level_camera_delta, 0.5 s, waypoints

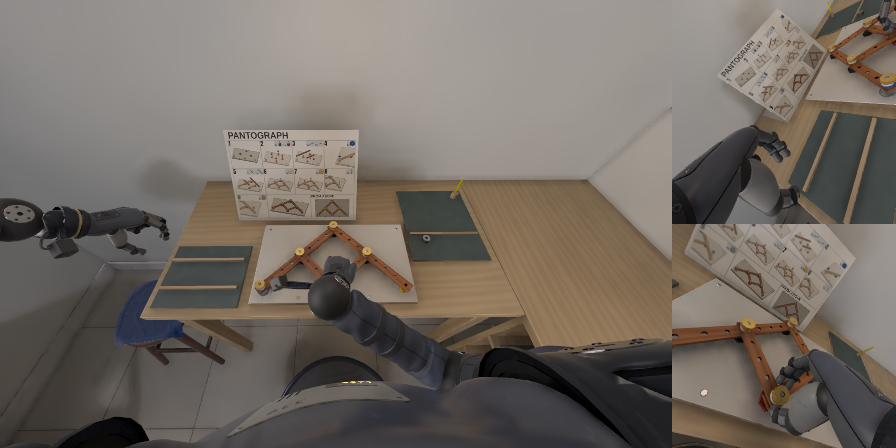R -7 570 235, 0 100 0, 17 0 99, 29, tips 15 25 124, 25 69 125, 6 69 125, -9 41 58, -22 40 52. L -474 490 311, 1 100 0, -56 0 -83, 41, tips 15 -19 124, 24 -75 125, 6 -75 125, -10 -40 65, -21 -39 59. Base. Head -9 53. Camera 641, 0 80 61, 100 0 0

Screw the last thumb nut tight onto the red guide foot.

R503500500500377500501t500499500i499500500m500501501r499499506l500500506 L501499500500500500501t500500500i500500500m500500500r500500500l500499499 B500500500
